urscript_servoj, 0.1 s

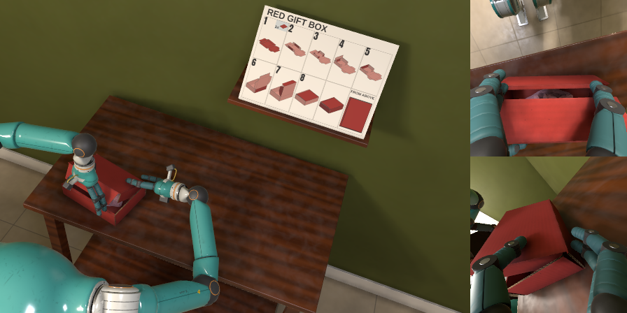R joints 68 46 -16 91 111 -63 76, 586 -51 74, 10 96 -26, 71 -25 -66, 70, tips 0 -44 146, 12 43 147, -12 43 146. L joints 122 52 -66 109 105 -101 -21, 440 62 94, -9 4 -99, 28 96 1, 126, tips 0 75 145, 12 -74 147, -12 -73 146. Torso joints 298. Base. Camera -385 -546 1455, 66 12 -74, 32 -94 13
servoj([1.1835, 0.8066, -0.2831, 1.5877, 1.9403, -1.0964, 1.3332]) # right
rq_move(114) # right
set_thumb([0.000, -0.044, 0.146]) # right
set_index([0.012, 0.043, 0.147]) # right
set_middle([-0.012, 0.043, 0.146]) # right
servoj([2.1226, 0.9146, -1.1512, 1.8969, 1.8275, -1.7570, -0.3635]) # left
rq_move(0) # left
set_thumb([0.000, 0.075, 0.145]) # left
set_index([0.012, -0.074, 0.147]) # left
set_middle([-0.012, -0.073, 0.146]) # left
set_torso([0.298])
set_base([0.000, 0.000, 0.0000])

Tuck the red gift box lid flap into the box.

rq_move(113) # right
servoj([2.1162, 0.9093, -1.1562, 1.8831, 1.8165, -1.7536, -0.3738]) # left
set_middle([-0.012, -0.074, 0.146]) # left
